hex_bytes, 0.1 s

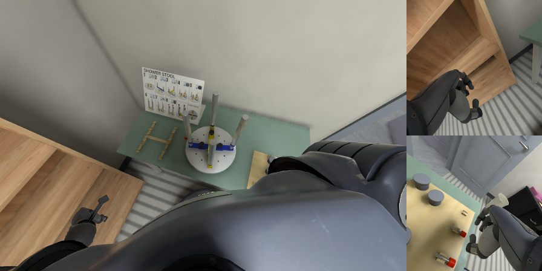R 411 755 41, 2 100 4, 94 0 -35, 13, tips 17 27 106, 17 67 108, 6 44 74, -10 40 66, -21 39 60. L -456 688 -27, 0 100 0, 94 0 -34, 14, tips 17 -27 106, 17 -67 108, 6 -44 74, -10 -40 66, -21 -39 60. Base. Head -20 62. Camera 822, 0 88 47, 100 0 0

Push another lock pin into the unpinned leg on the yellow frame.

8087FC84780480D81EDD1800800800800800800800800800800800800800800800800800800800800800DB5800800800800800800800800800800800800800800800800800800800800
